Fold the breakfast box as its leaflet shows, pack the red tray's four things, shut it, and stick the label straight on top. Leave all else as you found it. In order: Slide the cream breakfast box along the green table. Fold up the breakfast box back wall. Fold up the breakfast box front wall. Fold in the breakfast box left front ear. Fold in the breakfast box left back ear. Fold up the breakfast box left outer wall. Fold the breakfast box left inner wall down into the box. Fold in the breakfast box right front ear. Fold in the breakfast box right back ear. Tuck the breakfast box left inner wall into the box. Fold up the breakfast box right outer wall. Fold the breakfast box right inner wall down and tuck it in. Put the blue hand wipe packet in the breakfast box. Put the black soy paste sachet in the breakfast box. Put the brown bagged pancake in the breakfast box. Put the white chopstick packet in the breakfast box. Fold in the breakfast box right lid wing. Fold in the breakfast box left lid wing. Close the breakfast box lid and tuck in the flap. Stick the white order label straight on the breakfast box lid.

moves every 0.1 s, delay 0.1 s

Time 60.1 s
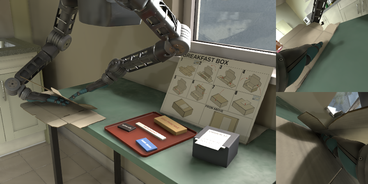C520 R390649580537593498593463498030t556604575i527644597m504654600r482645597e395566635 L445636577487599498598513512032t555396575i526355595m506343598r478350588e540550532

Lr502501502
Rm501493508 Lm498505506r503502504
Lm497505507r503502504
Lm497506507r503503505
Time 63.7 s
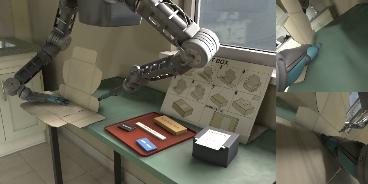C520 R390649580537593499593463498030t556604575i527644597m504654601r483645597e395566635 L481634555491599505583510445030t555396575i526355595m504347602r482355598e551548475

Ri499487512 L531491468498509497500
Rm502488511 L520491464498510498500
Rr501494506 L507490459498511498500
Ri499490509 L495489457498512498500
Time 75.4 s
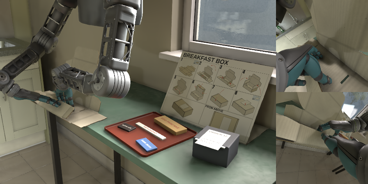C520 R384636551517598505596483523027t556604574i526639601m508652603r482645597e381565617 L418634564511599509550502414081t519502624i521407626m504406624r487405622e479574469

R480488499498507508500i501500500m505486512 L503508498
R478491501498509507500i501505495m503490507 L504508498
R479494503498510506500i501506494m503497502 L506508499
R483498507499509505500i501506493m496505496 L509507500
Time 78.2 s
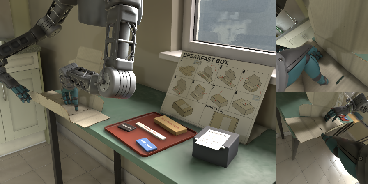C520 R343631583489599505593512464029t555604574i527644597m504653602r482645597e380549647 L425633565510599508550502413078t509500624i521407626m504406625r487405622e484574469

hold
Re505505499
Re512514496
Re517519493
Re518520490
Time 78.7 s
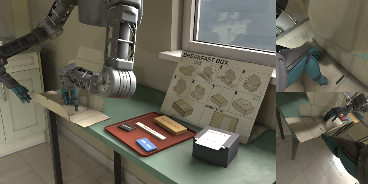C520 R343631583489599505593512464029t556604574i527644597m504653602r482645597e384554645 L425633565510599508550502413078t509500624i521407626m504406625r487405622e484575469

R502501500e518520488
Re518520487
Re517518486
hold
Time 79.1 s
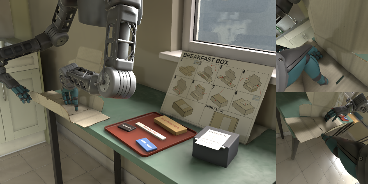C520 R343632583489599504593512464029t556604574i527644597m504653602r482645597e390561641 L425633565510599508550502413078t509500624i521407626m504406625r487405622e484575469

hold
L506508499
hold
hold
L506503499t506502501i500498500m500499501r500499500
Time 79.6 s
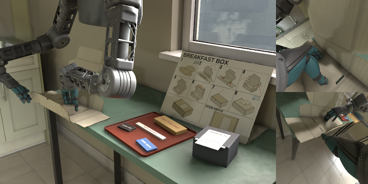C520 R343632583489599505593512464029t556604574i527644597m504653602r482645597e392563639 L425633565510599508550502413078t509499624i521407626m504406625r487405622e484574469

L506498498500500499500t506506501i500494500m500494501r500495500
L501489494497502500500t504510500i500490499m500491500r500490500
L494481490494506501500t501510499i500490499m500490500r500490500
L489477486490509501500
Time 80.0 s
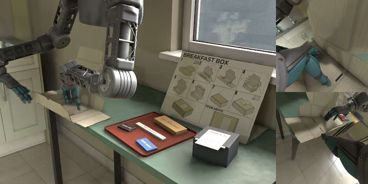C520 R344632583489599505593512464029t556604574i527644597m504653602r482645597e392563639 L426630563511599505547499412094t515508624i521398625m504399625r487397622e484574468

L489476483487511500500t500503499
L489475483486512500500
L488477483486512500500
L488482485489513500500
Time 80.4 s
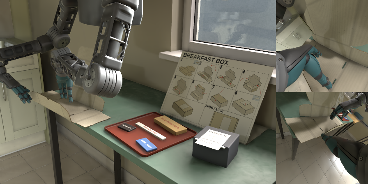C520 R344632583489599505593512464029t556604574i527644597m504653602r482645597e392563639 L421620555509598484532482407096t515512623i521396625m504394626r487393622e473572465

L490487489492515500500
L492494494495517501500
L492499498498518500500
L492502500500518500500
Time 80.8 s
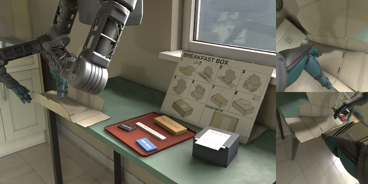C520 R344632583489599505593512464029t556604574i527644597m504653602r482645597e392563639 L417615550503596472510472404096t515512623i521396625m504394625r487393622e462568465

L492502499500518500500
L492502499500519500500
L492502499500519500500
L492503499500518500500
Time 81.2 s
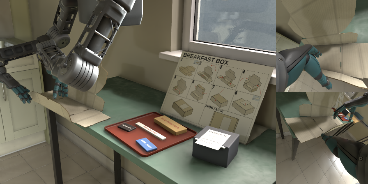C520 R344632583489599505593512464029t556604574i527644597m504653602r482645597e392563639 L413616550495596473483472405096t515512623i521396625m504394625r487393622e454565465

L493505499500516500500
L495513499500511500500
L497521500500506500500
L499524501
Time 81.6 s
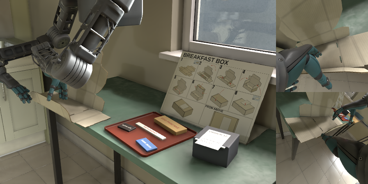C520 R344632583489599505593512464029t556604574i527644597m504653602r482645597e392563639 L410620549490596474464472411096t515512623i521396625m504394625r487393622e449562466

L500522500
L500517500
L501513500500499500500
L502508500500496500500
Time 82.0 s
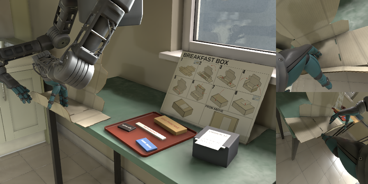C520 R344632583489599505593512464029t556604574i527644597m504653602r482645597e392563639 L410629549490596474464472411096t515512623i521396625m504394625r487393622e450564468

L503504500500493500500
L505503498500490500500m499498500
L505503498499488500500
L506503499499488500500m499497500
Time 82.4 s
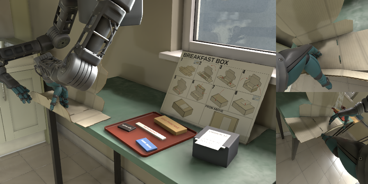C520 R344632583489599505593512464029t556604574i527644597m504653602r482645597e392563639 L411630550493596474474473407096t515512623i521396625m505395625r487393622e453565468

L506503499499488500500
L506503499499487500500
L506503500499487500500t501499500m499497500
L505503500498490500500m499496500
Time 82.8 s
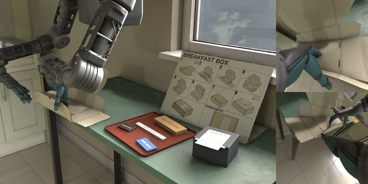C520 R344632583489599505593512464029t556604574i527644597m504653602r482645597e392563639 L414630550498596474491474404096t514513623i521396625m505395625r487393622e458567467

L504503499498493500500m498496500
L502503499499496500500
Lt502500500
L500503499498499500500m498496500
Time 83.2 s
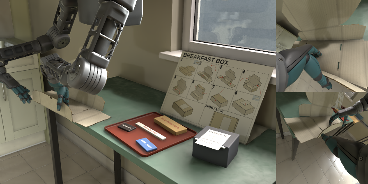C520 R344632583489599505593512464029t556604574i527644597m504653602r482645597e392563639 L415630550500597474498474403096t515512623i521396625m504394625r487393622e461568466

hold
hold
Lt501499500
Lt500498500
Lt500497500
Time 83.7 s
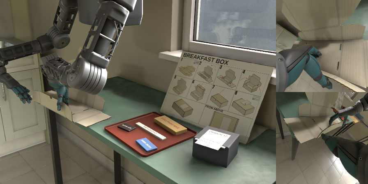C520 R344632583489599505593512464029t556604574i527644597m504653602r482645597e392563639 L415630550500597474499474403096t516512623i521396625m504393625r487393622e461568466

Lt501496501m499497501
Lt501498501
Lt500499501
Lt500499500
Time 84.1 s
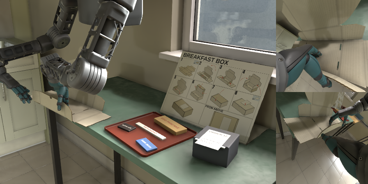C520 R344632583489599505593512464029t556604574i527644597m504653602r482645597e392563639 L415630550500597474499474403096t516509623i521396625m504393626r487393622e461568466

Lt500499500
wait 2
R498500510500501501500
R496500520500503502500e507497511 L501505498m499498499
R499500527500504502500 L501507499
R504500527501504501500 L501508499
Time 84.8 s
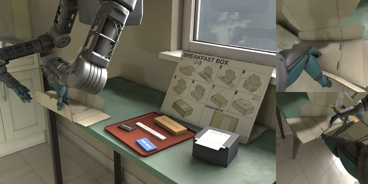C520 R343632587487599505592514462029t556604574i527644597m504653602r482645597e394562641 L415630550500597474499474403096t516508623i521396625m504393626r487393622e461568466

R509500523 Lt500499500
R511500518500502500500i500497503 L501507498
R513500516500503500500
R515500515500504500500i501499501 Lm499496501
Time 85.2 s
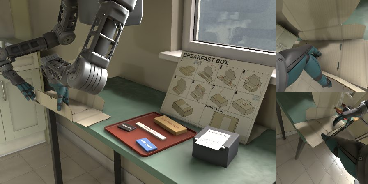C520 R345632596487599506590515458029t556604574i526643598m504653602r482645597e399559649 L415630550499597475499475403096t516508623i521396625m504394624r487393622e461568466

R517500513500504500500i501501498
R518500512500505500500i502502497
R518500511500506500500i502502497 Lm498496501
R519500510500506500500i502503496
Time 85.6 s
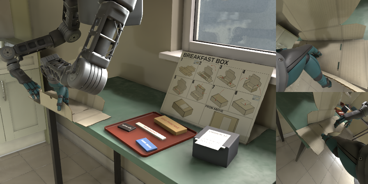C520 R352632602487599507586515452028t556604574i526641599m504653602r482645597e406557655 L415630550499597475499475403096t516508623i521396625m504395625r487393622e461568466

R519500508500506500500i502502497 Lm498495501
R520500506500507499500e522498507
R520500505500508499500e523499505
R521501504500508500500i499500501m502501499
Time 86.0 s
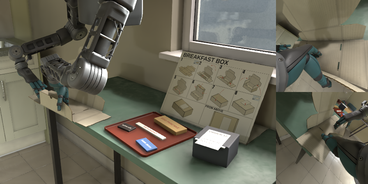C520 R360632606488599508581515443029t556604574i528644596m503653603r482645597e415555659 L415630551499597475499475403096t516508623i521396625m504395625r487393622e461568466

R521500504500509500500 Lm498494500
R521500502500509500500
R521500500500509500500m501501498
R521500498500510500500m501502498 Lm498493500
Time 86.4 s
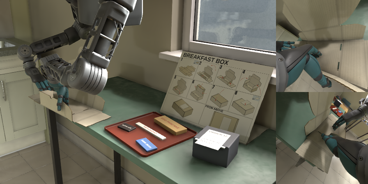C520 R370632607489599510572515432029t556604574i527644596m504653603r482645597e428553662 L415630550499597476499476403096t516508623i521396625m504395625r487393622e461568466

R520500497500511500500
R520500495500513500500
R519500494500514500500m500501498 Lm498492500
R518500493500515500500m500500499
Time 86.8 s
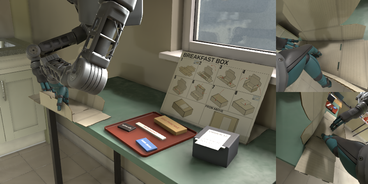C520 R378632606491599511560515421030t556604574i527644596m505654602r482644598e436552662 L415630550499597476499476403096t516508623i521396625m504395625r487393622e461568466

R516500491500516500500m499499501r500501500
R514500491500516500500e528501489
R509500494500512500500r500501499
R505500496500506500500r499502497
